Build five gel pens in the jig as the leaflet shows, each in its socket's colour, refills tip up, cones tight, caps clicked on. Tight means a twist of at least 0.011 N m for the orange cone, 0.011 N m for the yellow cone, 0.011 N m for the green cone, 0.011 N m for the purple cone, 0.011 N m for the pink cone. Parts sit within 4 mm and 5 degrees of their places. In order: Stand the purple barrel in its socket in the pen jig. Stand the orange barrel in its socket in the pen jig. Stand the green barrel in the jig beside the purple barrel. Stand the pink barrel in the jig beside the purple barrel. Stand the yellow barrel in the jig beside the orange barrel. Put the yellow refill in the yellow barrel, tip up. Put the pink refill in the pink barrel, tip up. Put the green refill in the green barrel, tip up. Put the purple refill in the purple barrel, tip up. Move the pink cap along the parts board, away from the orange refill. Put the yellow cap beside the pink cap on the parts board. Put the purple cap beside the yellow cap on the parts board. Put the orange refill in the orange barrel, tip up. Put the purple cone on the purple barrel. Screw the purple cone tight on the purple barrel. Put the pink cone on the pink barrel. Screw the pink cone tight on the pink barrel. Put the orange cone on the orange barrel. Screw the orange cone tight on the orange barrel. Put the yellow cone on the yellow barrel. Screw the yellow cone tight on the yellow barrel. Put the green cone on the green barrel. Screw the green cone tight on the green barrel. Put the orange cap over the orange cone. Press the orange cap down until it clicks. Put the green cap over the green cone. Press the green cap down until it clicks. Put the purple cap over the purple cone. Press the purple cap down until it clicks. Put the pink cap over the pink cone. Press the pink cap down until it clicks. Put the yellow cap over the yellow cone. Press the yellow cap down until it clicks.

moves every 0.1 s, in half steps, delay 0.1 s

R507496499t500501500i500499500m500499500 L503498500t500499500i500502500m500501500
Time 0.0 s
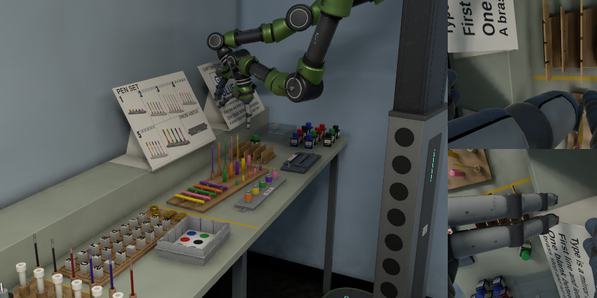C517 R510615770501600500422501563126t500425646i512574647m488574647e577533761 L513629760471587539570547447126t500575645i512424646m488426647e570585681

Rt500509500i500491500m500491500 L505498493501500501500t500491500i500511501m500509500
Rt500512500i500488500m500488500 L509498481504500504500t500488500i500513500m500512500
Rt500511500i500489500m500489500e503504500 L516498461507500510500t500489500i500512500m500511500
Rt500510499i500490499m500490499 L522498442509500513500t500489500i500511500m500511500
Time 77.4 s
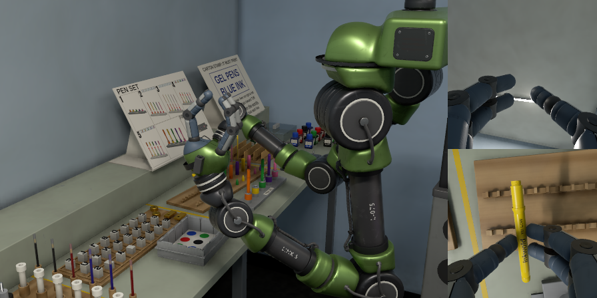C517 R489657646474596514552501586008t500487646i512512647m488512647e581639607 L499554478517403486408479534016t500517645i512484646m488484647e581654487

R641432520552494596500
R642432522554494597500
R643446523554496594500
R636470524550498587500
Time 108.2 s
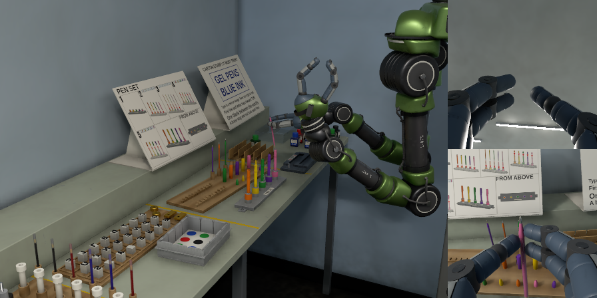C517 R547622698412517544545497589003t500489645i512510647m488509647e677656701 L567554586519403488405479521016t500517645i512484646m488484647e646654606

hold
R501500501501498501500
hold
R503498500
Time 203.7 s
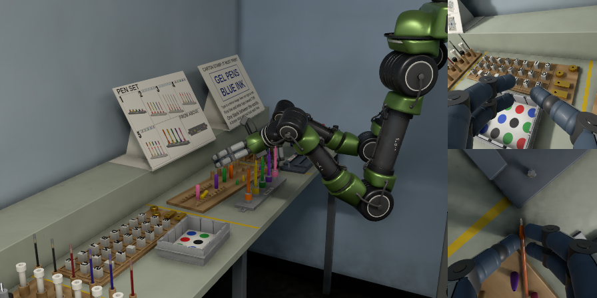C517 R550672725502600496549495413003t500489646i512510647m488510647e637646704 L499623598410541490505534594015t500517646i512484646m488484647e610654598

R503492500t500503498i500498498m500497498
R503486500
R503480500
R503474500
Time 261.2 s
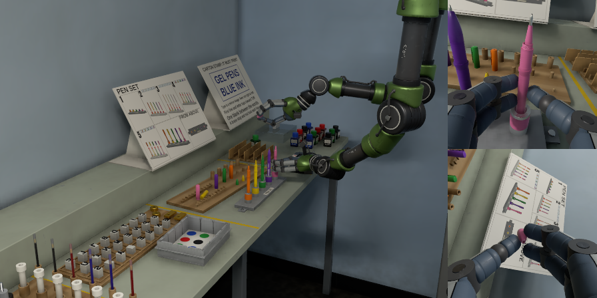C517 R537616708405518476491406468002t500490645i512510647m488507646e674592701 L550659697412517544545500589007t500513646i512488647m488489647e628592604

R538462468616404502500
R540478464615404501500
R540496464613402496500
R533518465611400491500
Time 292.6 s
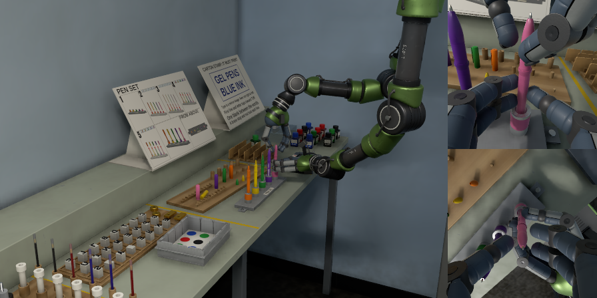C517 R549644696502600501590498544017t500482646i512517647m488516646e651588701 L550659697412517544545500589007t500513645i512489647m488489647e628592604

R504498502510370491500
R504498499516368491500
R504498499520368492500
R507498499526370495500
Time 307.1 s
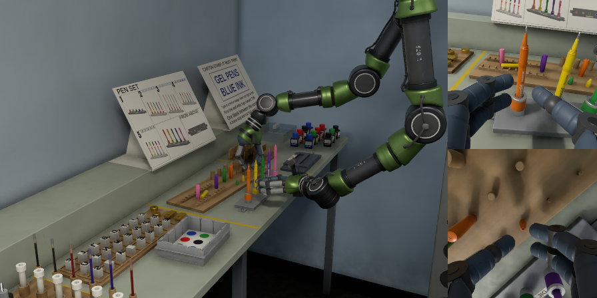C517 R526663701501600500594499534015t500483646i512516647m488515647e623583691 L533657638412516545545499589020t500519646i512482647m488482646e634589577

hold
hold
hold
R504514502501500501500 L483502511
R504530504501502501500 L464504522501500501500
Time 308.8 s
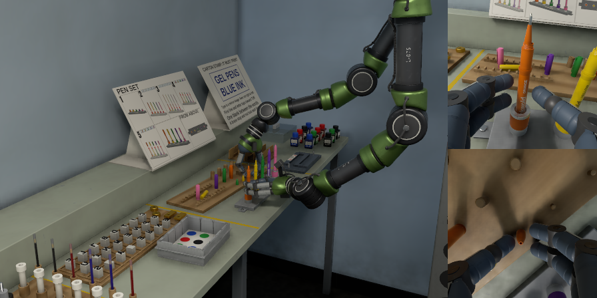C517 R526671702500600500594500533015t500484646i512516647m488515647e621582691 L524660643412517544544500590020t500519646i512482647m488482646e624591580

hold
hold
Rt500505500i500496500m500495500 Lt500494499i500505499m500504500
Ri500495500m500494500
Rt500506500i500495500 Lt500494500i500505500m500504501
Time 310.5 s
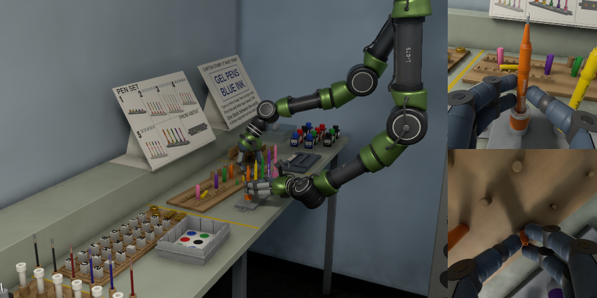C517 R526669702500600500594500533000t500491645i512511647m488506646e622582691 L524659643412517544544500590007t500512645i512487647m488488647e624591580

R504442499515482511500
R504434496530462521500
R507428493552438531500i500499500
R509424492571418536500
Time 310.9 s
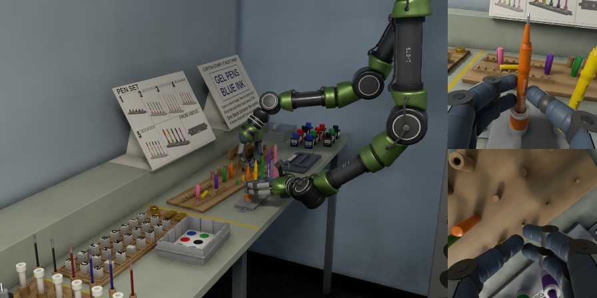C517 R526660702494600507591502541000t500493645i512509646m488506646e628585690 L524660643412517544544500590007t500512645i512487647m488488647e624591580

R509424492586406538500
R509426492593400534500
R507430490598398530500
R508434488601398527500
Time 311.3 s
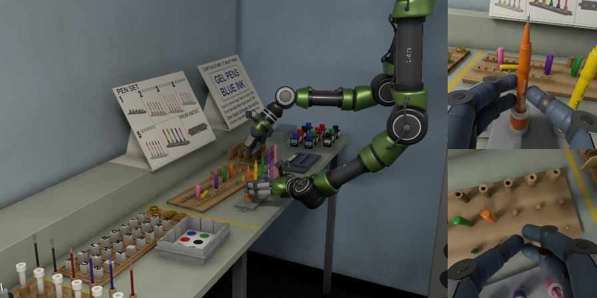C517 R526647702463584539560490579000t500493645i512508646m488506646e643590685 L524659643412517544544500590007t500512645i512487647m488488647e624591580

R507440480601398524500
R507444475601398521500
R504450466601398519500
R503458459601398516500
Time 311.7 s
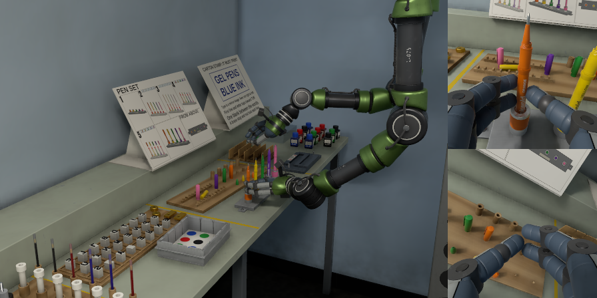C517 R526635699426550545514445583000t500493645i512508646m488506646e656591683 L524659643412517544544500590007t500512645i512487647m488488647e624591580

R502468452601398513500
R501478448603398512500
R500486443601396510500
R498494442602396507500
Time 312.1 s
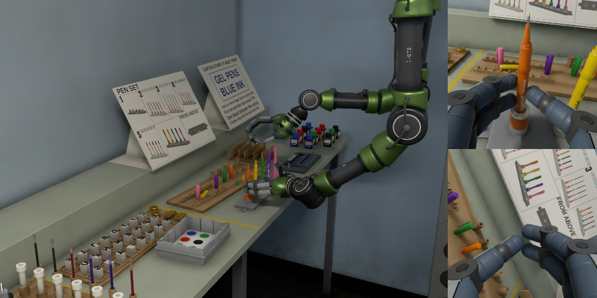C517 R526629691404524514483408535000t500493645i512508646m488506646e662592683 L524659643412517544544500590007t500512645i512487647m488488647e624591580

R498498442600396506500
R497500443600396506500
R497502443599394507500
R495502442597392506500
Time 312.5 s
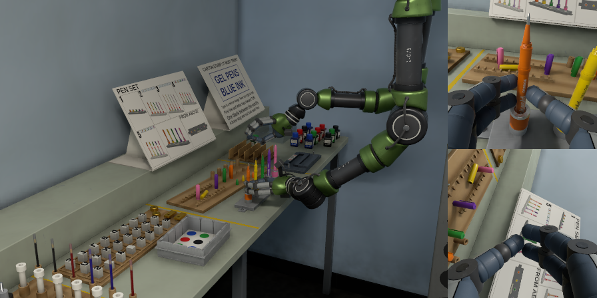C517 R525628680408525469486407467000t500493645i512508646m488506646e659592683 L524659643412517544544500590007t500512645i512487647m488488647e624591580

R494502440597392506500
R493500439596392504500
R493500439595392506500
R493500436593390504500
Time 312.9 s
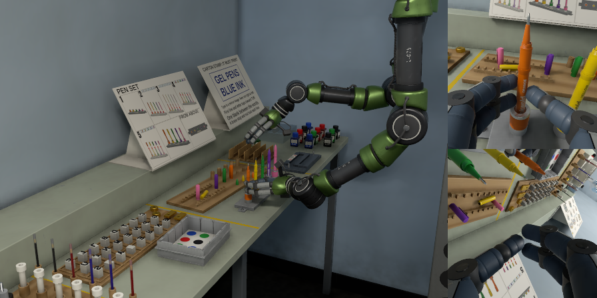C517 R524629670438550440525439424000t500493645i512508646m488506646e650591684 L524659643412517544544500590007t500512645i512487647m488488647e624591580

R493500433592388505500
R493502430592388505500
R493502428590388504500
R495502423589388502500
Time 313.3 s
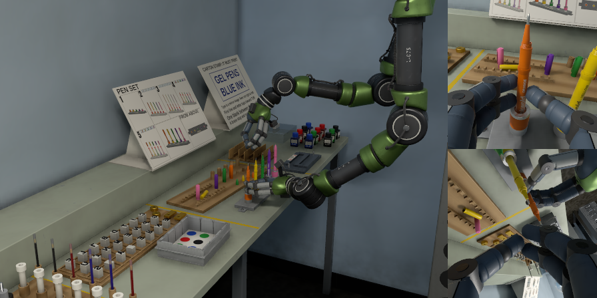C517 R523630659475581447574481436000t500493645i512508646m488506646e637588682 L524659643412517544544500590007t500512645i512487647m488488647e624591580

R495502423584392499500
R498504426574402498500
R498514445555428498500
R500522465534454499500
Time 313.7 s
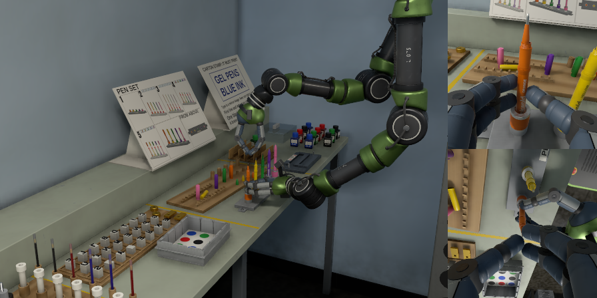C517 R523632647497599485599501489000t500493645i512508646m488506646e625584674 L524659643412517544544500590007t500512645i512487647m488488647e624591580

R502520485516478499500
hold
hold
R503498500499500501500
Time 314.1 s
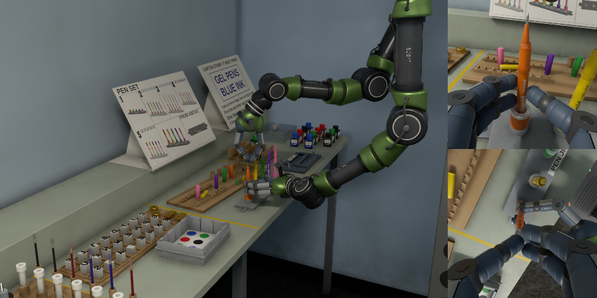C517 R523635643500600500600500510000t500493645i512508646m488506646e623582670 L524660643412517544544500590007t500512646i512487647m488488647e624591580

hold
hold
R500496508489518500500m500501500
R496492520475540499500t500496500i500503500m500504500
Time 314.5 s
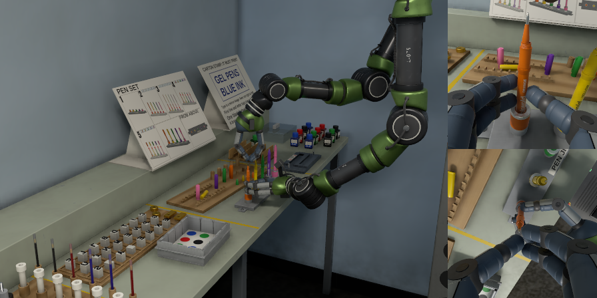C517 R522635642500600499600500509000t500493645i512508646m488506646e623582670 L524660643412517544544500590007t500512646i512487647m488488647e624591580

R492484529455568498500t500492501i500506501m500508501
R489478532441588497500t500491501i500507501m500509501
R479468530427606497500
R471460524418614496500m500504500
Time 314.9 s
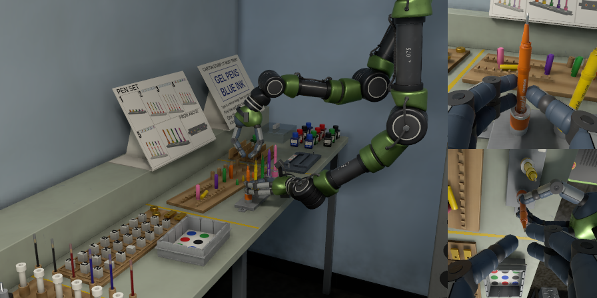C517 R521632646496596474596496471010t500486645i512513647m488513647e624583674 L524660643412517544544500590007t500512646i512487647m488488647e624591580

R460450518412618496500
R453446516408616495500t500499500
R447442519407616493500
R444440524404614493500
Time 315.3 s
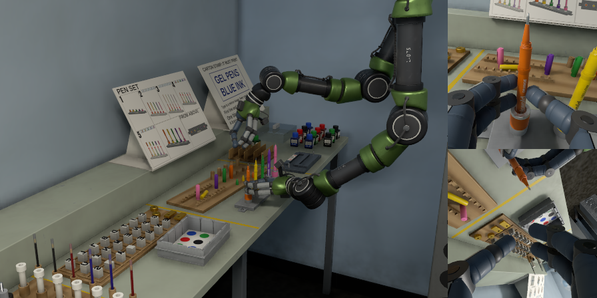C517 R513624648468574441558466426015t500484646i512515647m488516647e627584678 L524659643412517544544500590007t500512646i512487647m488488647e624591580

R446444533404614490500
R449450542404614487500
R454460553404614485500
R459470562405614482500
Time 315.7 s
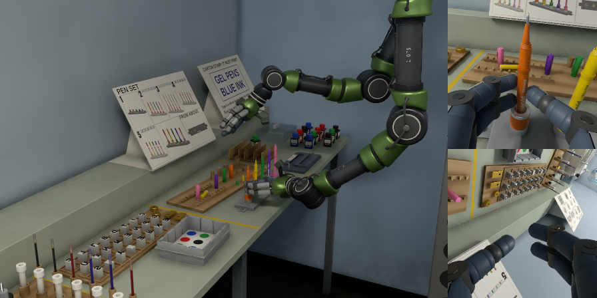C517 R503614654430543443505423437015t500483646i512515647m488516647e628585681 L524659643412517544544500590007t500512646i512487647m488488647e624591580

R470486574405614479500
R479500581406614478500
R493518585408614473500
R506532587409614472500
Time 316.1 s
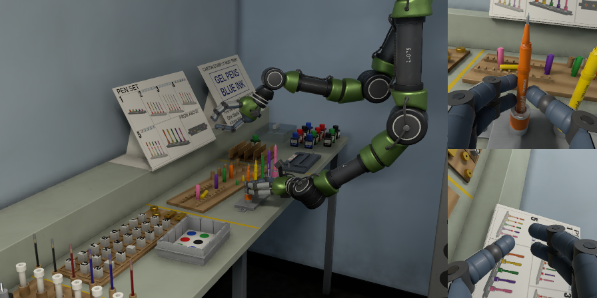C517 R497612667407530479470405496015t500483646i512515647m488516647e629586682 L524660643412517544544500590007t500512646i512487647m488488647e624591580

R523546585411616468500
R536556584412616466500
R550564579414618465500
R562570573417618465500
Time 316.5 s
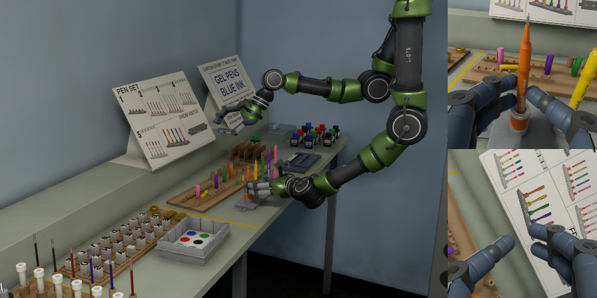C517 R500620682415548522475427563015t500483646i512515647m488516647e629586682 L524659643412517544544500590007t500512646i512487647m488488647e624591580

R572570564418620464500
R578568556418620464500
R581564547419622465500
R582558539421624467500
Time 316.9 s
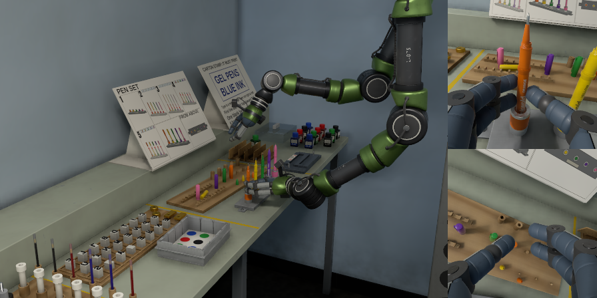C517 R512633694452578539521467592015t500483646i512515647m488516647e630586684 L524659643412517544544500590007t500512646i512487647m488488647e624591580

R575548532423624470500
R567542528426622473500
R554552524433612477500
R540568520444594483500
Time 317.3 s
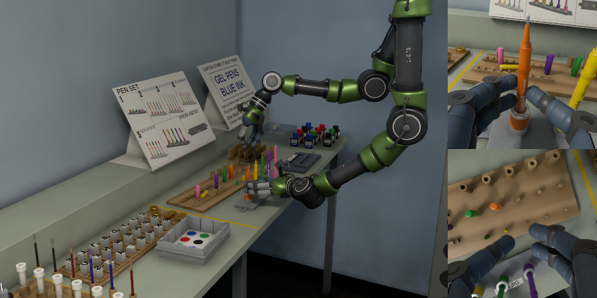C517 R525642699490598519577495564015t500483646i512515647m488516647e630586687 L524659643412517544544500590007t500512646i512487647m488488647e624591580

R522586512464562490500
R511594506482532495500
R504586502
R503568500
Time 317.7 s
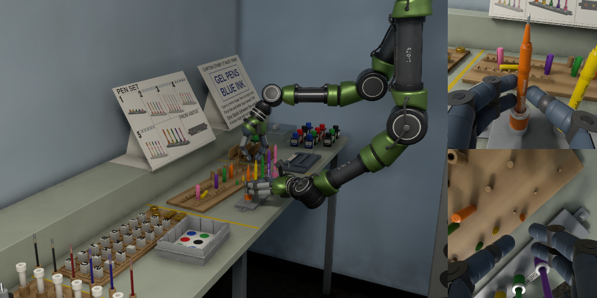C517 R529656701500600500594500533015t500483646i512515647m488516647e630586690 L524659643412517544544500590007t500512646i512487647m488488647e624591580

R501540499
hold
hold
hold
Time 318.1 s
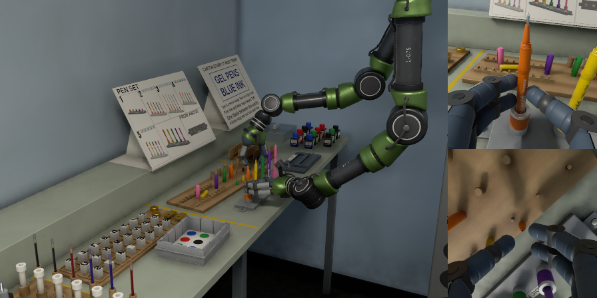C517 R529663701500600500594500533015t500483646i512515647m488516647e628585690 L524659643412517544544500590007t500512646i512487647m488488647e624591580

hold
hold
R503514500
R503530500
R503540500
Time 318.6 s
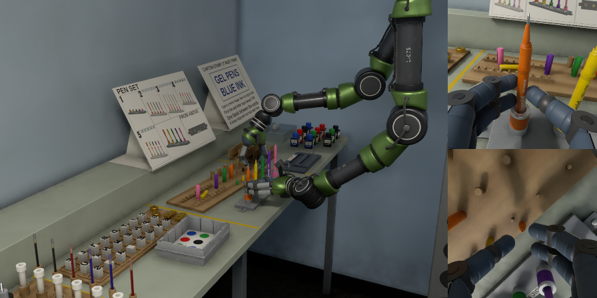C517 R529664701500600500594500533015t500483646i512515647m488516647e628585690 L524659643412517544544500590007t500512646i512487647m488488647e624591580

R503538500
R503526500
hold
hold
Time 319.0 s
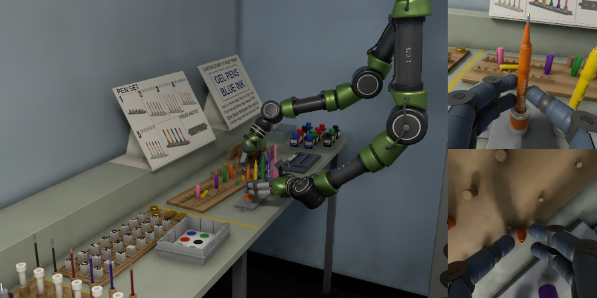C517 R529670701500600500594500533015t500483646i512515647m488516647e625584691 L524660643412517544544500590007t500512646i512487647m488488647e624591580

hold
hold
hold
hold
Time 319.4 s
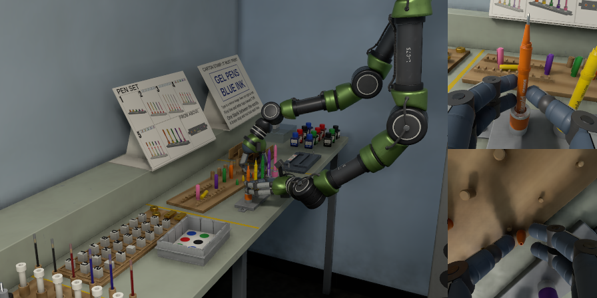C517 R529671701500600500594500533015t500483646i512515647m488516647e625584691 L524659643412517544544500590007t500512646i512487647m488488647e624591580

hold
R503498497
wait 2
R503500500
hold
Rt500505500i500495500m500495500
Ri500494500m500494500
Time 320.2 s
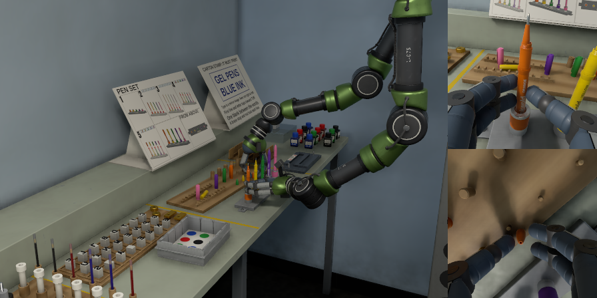C517 R530671700500600500594500533015t500483646i512515647m488516647e626584691 L524659643412517544544500590007t500512646i512487647m488488647e624591580

Rt500505500
Rt500505500i500494500m500494500
Rt500505500i500494500m500494500
Rt500501500i500499500m500494500
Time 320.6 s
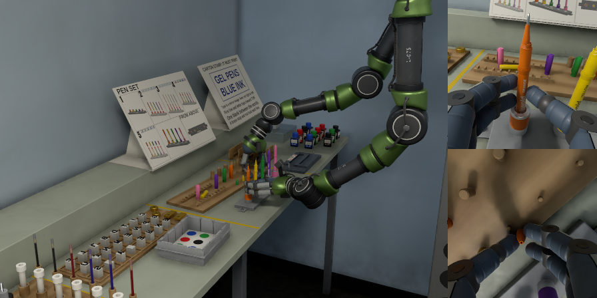C517 R530671701500600500594500533004t500489646i512510647m488509647e626584691 L524659643412517544544500590007t500512646i512487647m488488647e624591580

Rt500502499i500497499m500499499
Ri500497498
hold
hold
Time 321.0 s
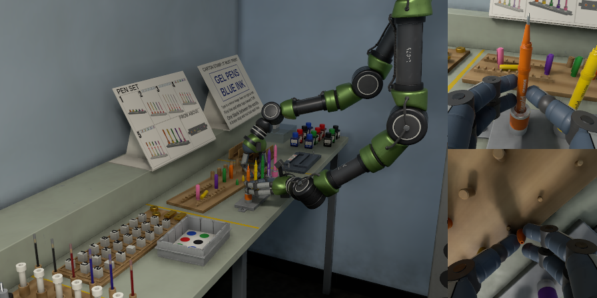C517 R530671701500600500594500533002t500489646i512509647m488506646e626584691 L524660643412517544544500590007t500512646i512487647m488488647e624591580

hold
R501498499
R501496499
R503484500
R503470500
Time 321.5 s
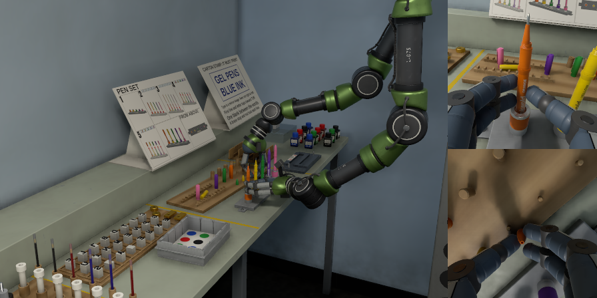C517 R530671701500600500594500533002t500489646i512509647m488507646e626584690 L524659643412517544544500590007t500512646i512487647m488488647e624591580

R503460500
R503456500
R500458500
R503462500
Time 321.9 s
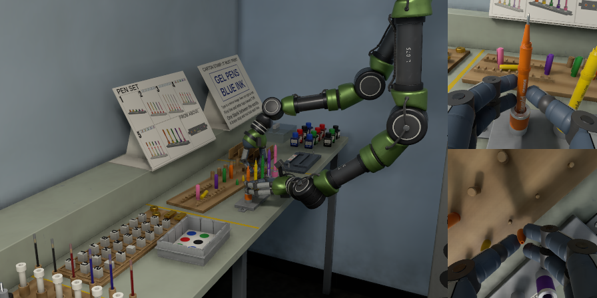C517 R530665701500600500594500533002t500489646i512509647m488507646e628585690 L524659643412517544544500590007t500512646i512487647m488488647e624591580

R503474500
R503484500
hold
hold
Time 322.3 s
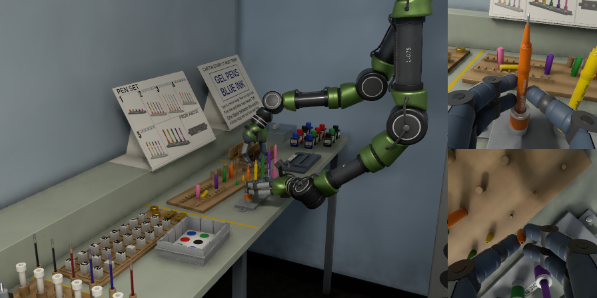C517 R530661701500600500594500533002t500489646i512509647m488507646e629585690 L524659643412517544544500590007t500512646i512487647m488488647e624591580

hold
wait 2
R501484499512484510500
R503468497529466520500
R506448495550442530500
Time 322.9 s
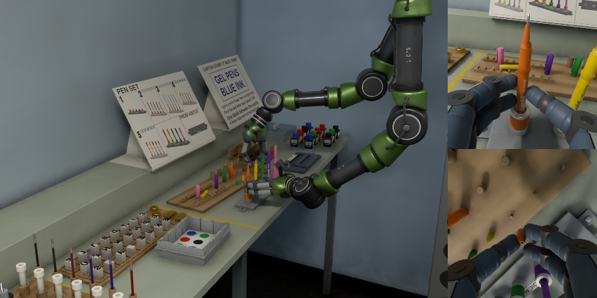C517 R530660701500600500594500533002t500489646i512509647m488507646e630586690 L524659643412517544544500590007t500512646i512487647m488488647e624591580

R509436492568424536500
R510428491582408536500
R510426491591400534500
R507428490596398531500
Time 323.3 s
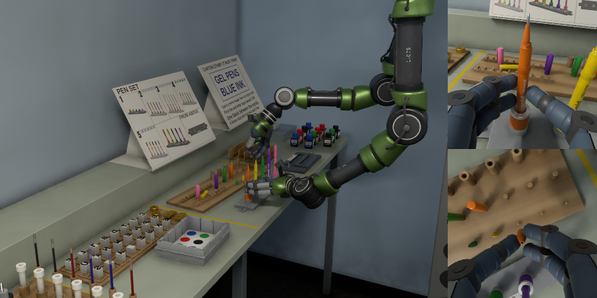C517 R530650700474592530573498569002t500489646i512509647m488507646e643590686 L524659643412517544544500590007t500512646i512487647m488488647e624591580

R506430486599398528500
R505434479599396526500
R504440475602396523500
R503446465602396520500
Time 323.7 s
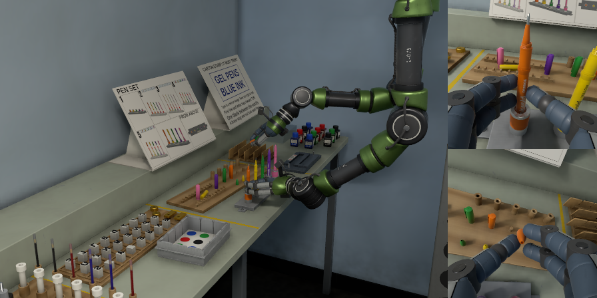C517 R530638699436561547527460588002t500489646i512509647m488507646e657591683 L524659643412517544544500590007t500512646i512487647m488488647e624591580

R500454459603398517500
R499460452603398514500
R498470448603398514500
R495478442603396512500
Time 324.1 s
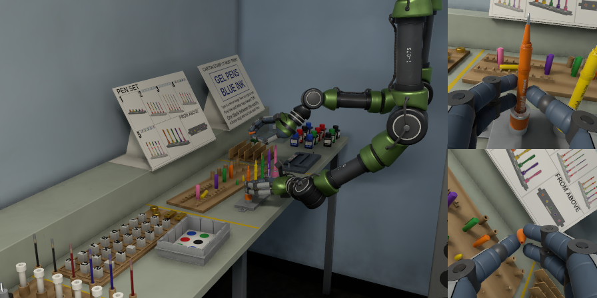C517 R529629692408529526488416553002t500489646i512509647m488507646e665592683 L524659643412517544544500590007t500512646i512487647m488488647e624591580

R494484440603396512500
R491488440601396510500
R491492440601396510500
R491494440601394510500
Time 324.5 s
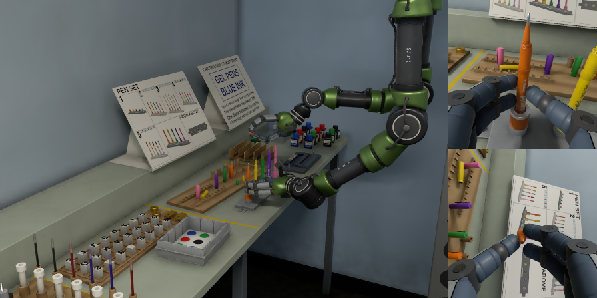C517 R528625681404520481482403486002t500489646i512509647m488507646e664592683 L524659643412517544544500590007t500512646i512487647m488488647e624591580

R490492439601394510500
R490492439601394510500
R489492437601394510500
R490492436600394509500
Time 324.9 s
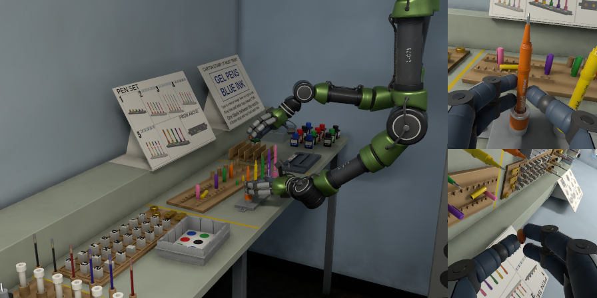C517 R526625670427539444514428432002t500489646i512509647m488507646e656591684 L524659643412517544544500590007t500512646i512487647m488488647e624591580

R489492432599392510500
R487494430597392508500
R488498427597390508500
R489504426597390506500
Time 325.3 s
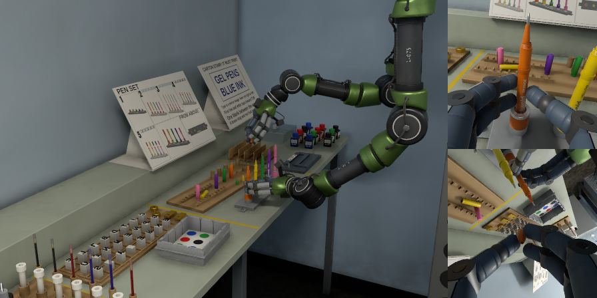C517 R525624659462571441564474428002t500489646i512509647m488507646e643590682 L524659643412517544544500590007t500512646i512487647m488488647e624591580

R489512423595390503500
R490524430589396497500
R491536440580406492500
R496544460558432490500
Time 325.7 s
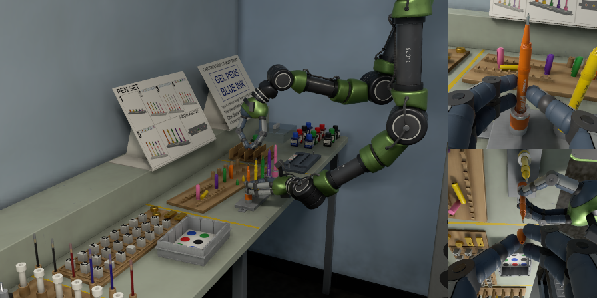C517 R523627647490596474597503476002t500489646i512509647m488507646e629585676 L524659643412517544544500590007t500512646i512487647m488488647e624591580

R500544479536456492500
R502532493516480496500
hold
R504504502501498501500
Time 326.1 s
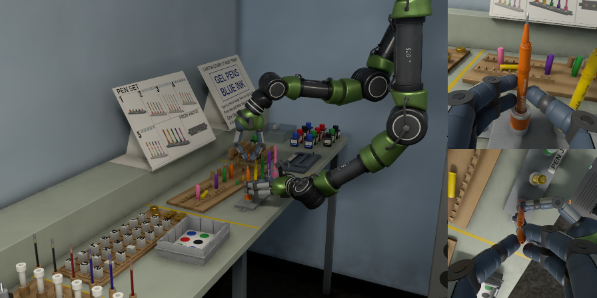C517 R522635642500600499600500509002t500489646i512509647m488507646e623582670 L524660643412517544544500590007t500512646i512487647m488488647e624591580

hold
R503498500
hold
hold
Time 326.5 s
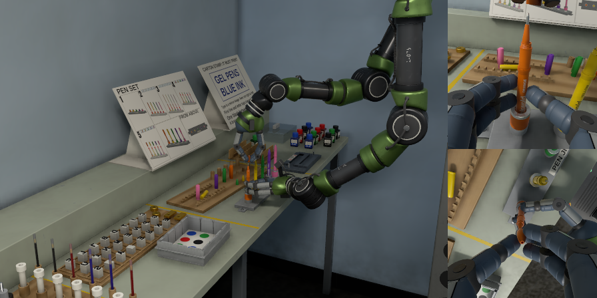C517 R522635642499600500600501510002t500489646i512509647m488507646e623582670 L524659643412517544544500590007t500512646i512487647m488488647e624591580

hold
R503498503
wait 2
R500508500t500503498i500496498m500499499 Lt500496499i500504498m500504498
R499520499t500504498m500498499 Li500505498
